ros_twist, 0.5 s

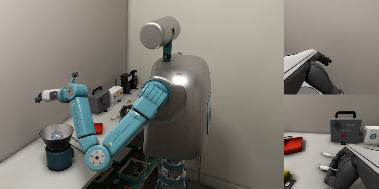R 366 -239 5, 20 63 -75, 95 -31 0, 0, tips 18 35 106, 19 55 108, 7 45 62. L 547 212 314, 45 -70 -55, -84 -54 -1, 96, tips 15 12 123, 21 -106 124, 4 -106 125. Base. Camera -183 1228 878, 26 -87 -41, -95 -30 4

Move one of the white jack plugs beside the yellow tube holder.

right_twist: {linear: {x: 0.001, y: 0.009, z: -0.010}, angular: {x: 0.00, y: 0.00, z: 0.00}}
right_gripper: {position: 0.000}
right_thumb: {thumb_x: 0.000, thumb_y: 0.000, thumb_z: 0.000}
right_index: {index_x: 0.000, index_y: 0.000, index_z: 0.000}
right_middle: {middle_x: 0.000, middle_y: 0.000, middle_z: 0.000}
left_twist: {linear: {x: 0.000, y: 0.000, z: 0.000}, angular: {x: 0.00, y: 0.00, z: 0.00}}
left_gripper: {position: 0.096}
left_thumb: {thumb_x: 0.000, thumb_y: 0.000, thumb_z: 0.000}
left_index: {index_x: 0.000, index_y: 0.000, index_z: 0.000}
left_middle: {middle_x: 0.000, middle_y: 0.000, middle_z: 0.000}
cmd_vel: {linear: {x: 0.000, y: 0.000}, angular: {z: 0.000}}
